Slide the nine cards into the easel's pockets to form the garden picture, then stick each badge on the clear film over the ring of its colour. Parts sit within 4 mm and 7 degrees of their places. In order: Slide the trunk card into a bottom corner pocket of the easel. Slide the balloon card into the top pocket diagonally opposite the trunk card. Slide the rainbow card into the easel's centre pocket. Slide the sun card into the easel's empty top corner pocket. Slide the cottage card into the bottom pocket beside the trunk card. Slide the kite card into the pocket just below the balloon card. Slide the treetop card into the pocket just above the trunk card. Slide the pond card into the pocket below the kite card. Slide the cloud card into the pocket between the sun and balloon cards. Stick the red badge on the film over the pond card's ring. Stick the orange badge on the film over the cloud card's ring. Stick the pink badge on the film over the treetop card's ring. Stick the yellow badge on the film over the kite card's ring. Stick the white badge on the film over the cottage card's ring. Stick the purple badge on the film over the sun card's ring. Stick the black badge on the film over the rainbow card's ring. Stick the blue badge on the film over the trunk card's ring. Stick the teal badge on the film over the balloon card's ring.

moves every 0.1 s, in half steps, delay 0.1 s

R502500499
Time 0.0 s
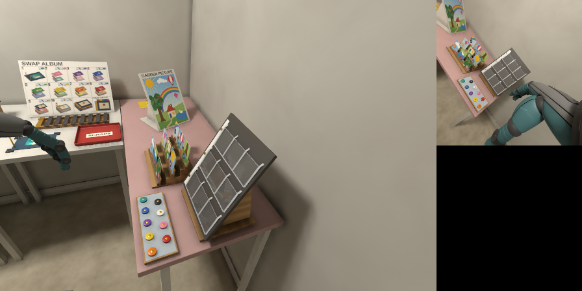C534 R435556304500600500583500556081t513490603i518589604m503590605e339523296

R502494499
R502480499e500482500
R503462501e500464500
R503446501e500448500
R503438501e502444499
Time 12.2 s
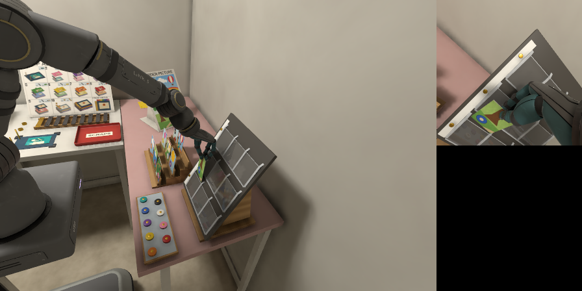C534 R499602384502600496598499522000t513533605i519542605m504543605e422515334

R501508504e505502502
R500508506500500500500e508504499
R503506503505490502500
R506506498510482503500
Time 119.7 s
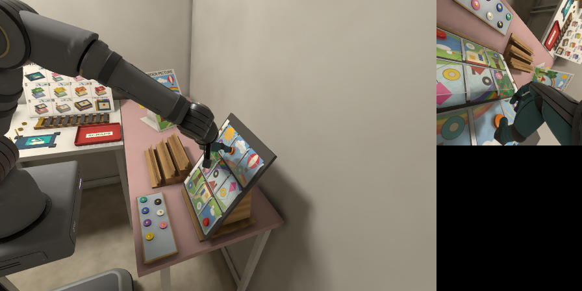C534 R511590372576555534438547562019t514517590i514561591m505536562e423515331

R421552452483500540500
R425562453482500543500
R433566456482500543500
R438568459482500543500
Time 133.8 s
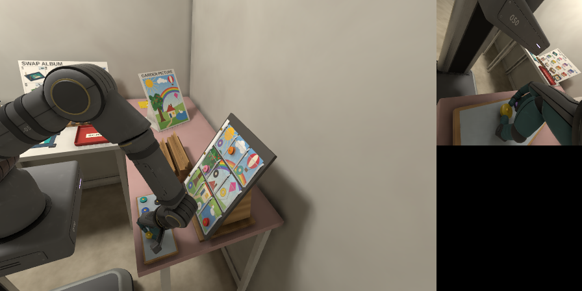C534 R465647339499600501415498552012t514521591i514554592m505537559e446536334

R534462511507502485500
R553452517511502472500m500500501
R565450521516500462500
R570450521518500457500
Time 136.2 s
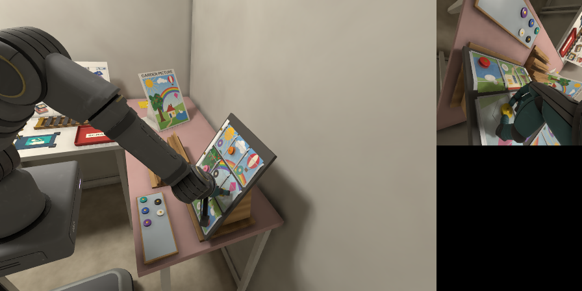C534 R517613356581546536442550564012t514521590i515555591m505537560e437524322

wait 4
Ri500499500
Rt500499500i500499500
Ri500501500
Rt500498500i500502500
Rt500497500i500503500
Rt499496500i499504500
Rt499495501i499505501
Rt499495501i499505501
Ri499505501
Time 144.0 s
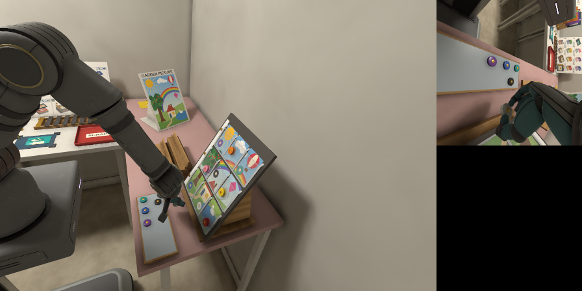C534 R483635360556579526425534557011t514522590i514555592m505537561e436522325

R543496489518500457500
R545500494518500457500
R547508500517502460500
R549516505515502465500
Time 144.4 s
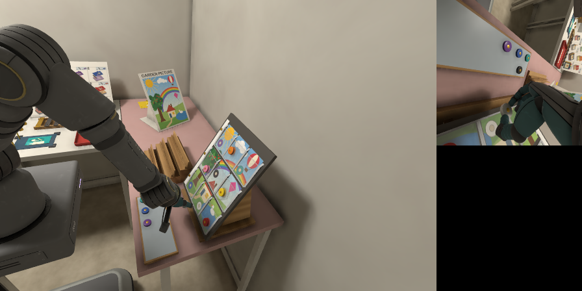C534 R491634359573560533435545561011t514522590i514555592m505537561e438525317

R544518509509500473500
R532516512m500500501
R522510509
R515508507501500497500
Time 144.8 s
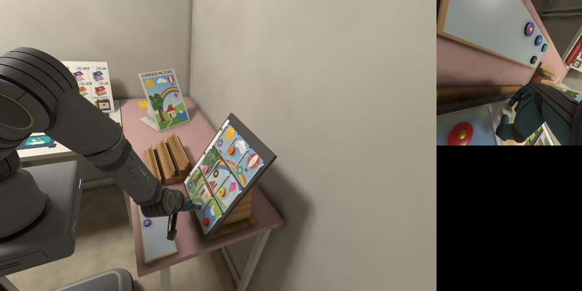C534 R498636361581547536442550564011t514522590i514555592m505537561e442530314

R510506505
hold
hold
hold
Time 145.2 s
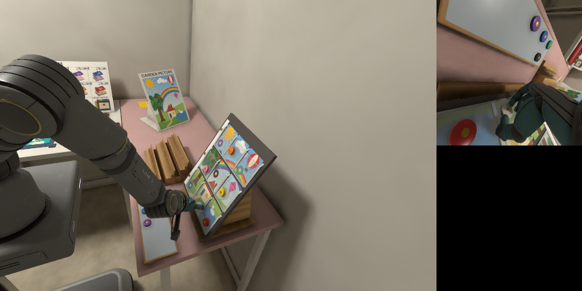C534 R499637361581546536443550564011t514521590i515554591m506537561e443531314

Ri500498500m500500499
hold
hold
Rm500500499
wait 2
Ri500499500
Rt500501500i500499500
Rt500499500i500501500
Rt500498500i500502500
Rt500497500i500503500
Rt499496501i499504501
Rt499494501i499505501
Ri499505501
R505500502t499495500i499505500
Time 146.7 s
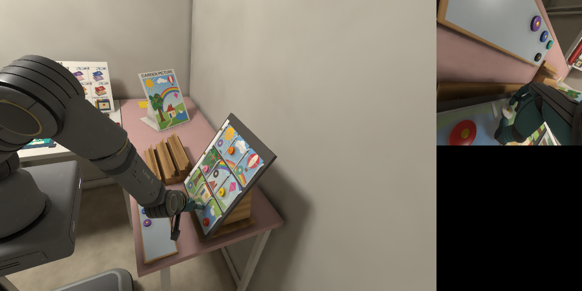C534 R499637361581546536443551564019t513516590i514559591m506537560e443531314

Rt500497500
R503498501
R497496499t501500501m500500502
R492494496t500501500i500497500
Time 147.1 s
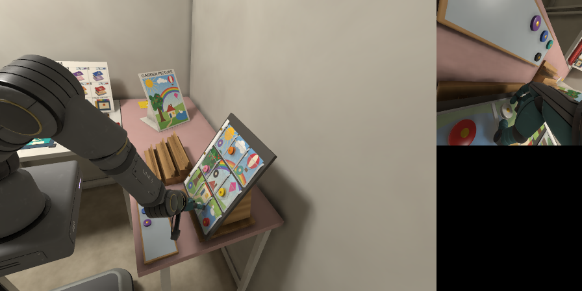C534 R500637361581546536443551564022t513514590i514562591m506536560e443531314

R485492493t500505500i501493499m500500499
R473488491498500507500t500507499i501492498m500500497
R460484489492500520500t500501500i499503501m500500501
R451486488488500532500i499506501
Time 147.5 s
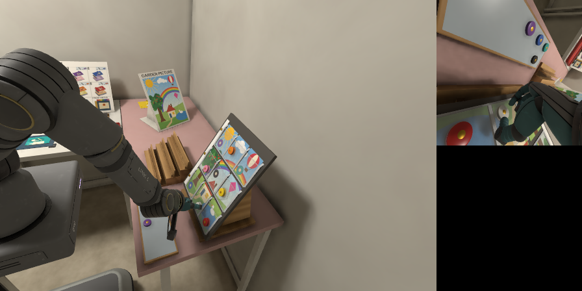C534 R495635360579550535441549564014t513519590i515556590m506536560e440528314

R448496491485500540500
R450506493482500543500
R451512495482500543500
R455514493482500543500
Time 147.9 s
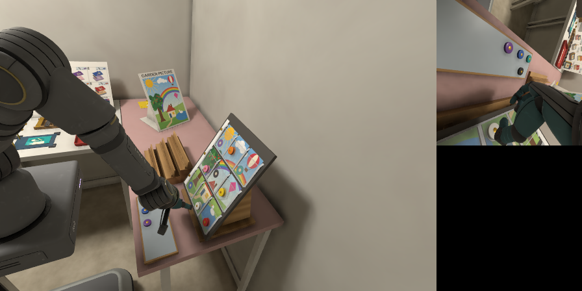C534 R486636358565570530430540559020t513517590i514562591m506536562e437524321

R456514491482500543500
R456512491482500543500
R457510488480500544500
R457510488480500544500
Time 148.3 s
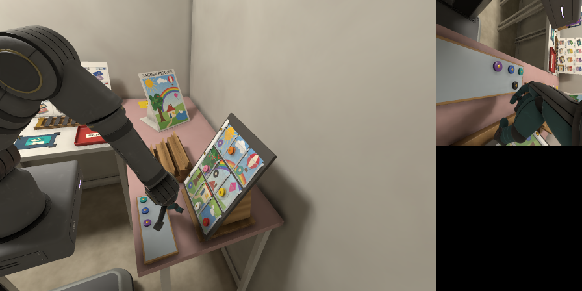C534 R478639357546586522422528556020t513517590i514562591m506536562e437524328

R457510486482500543500
R457510486481500541500
R456510484481500541500
R455514482482500543500e520526518
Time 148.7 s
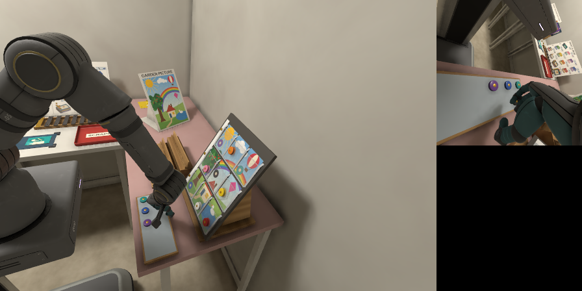C534 R470641354523597511417514553020t513517590i514562591m506536562e439526333

R453518481482500543500e524532514
R455524482486500537500
R462530484488500526500
R472528489493500515500
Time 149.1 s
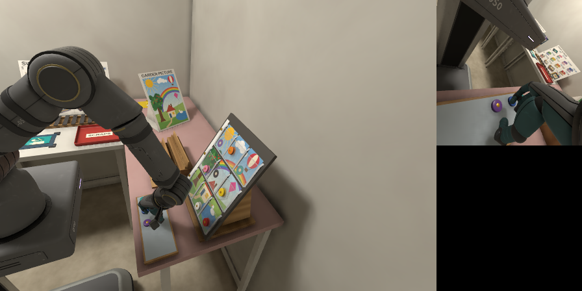C534 R461645351502600502415500553020t513517590i514562591m506536562e443532335

hold
hold
hold
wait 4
R502512499502500499500t501505500i501495500
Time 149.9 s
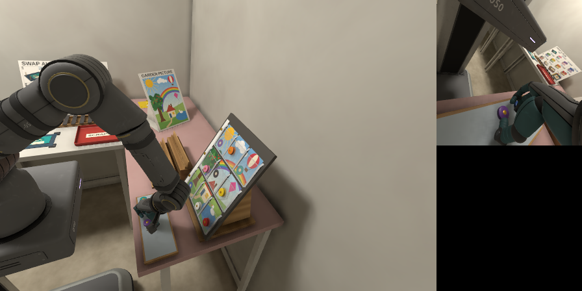C534 R459647350499600500415499553020t513517590i514562591m506536562e444533336

R503524501
R503522501
Ri500497500
Rt500501500
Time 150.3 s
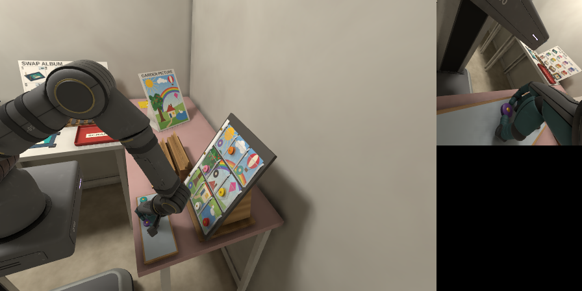C534 R460650350499600501415499553012t514522590i514556591m506536562e446536336

R499502498t500499500i500500501
Rt500500499i500498499m500500499
Rt500503499i501495498m500500497
Rt500506498i501493497
Ri501494498m500500497
R502500499t501507498i501493498m500500497
R502498499
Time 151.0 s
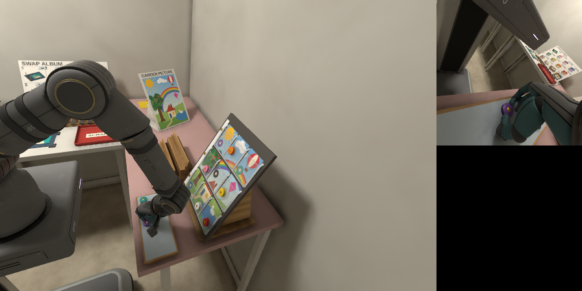C534 R460650350499600501415499553011t514523590i515555591m506537558e446536336

R500488500t501505498m500500497
R500480500t500504499i501494498
Rt500501499i501496499m500500498
Rt500500499i501498500m500501499
